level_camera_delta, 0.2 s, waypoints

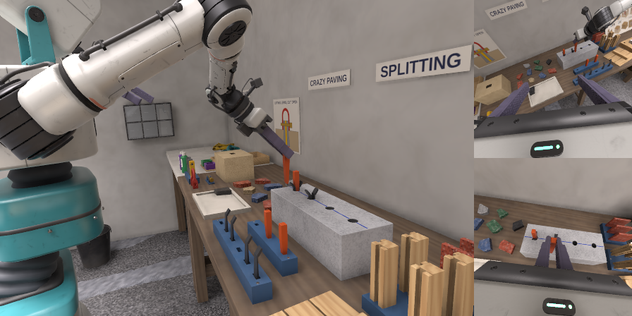R 133 146 800, 67 72 21, 29 0 -96, 13. L -315 -35 982, 81 59 3, 0 5 -100, 128. Base. Camera 399, -1 19 98, 100 7 0

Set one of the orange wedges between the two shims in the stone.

R546504500500500499495 L500500500
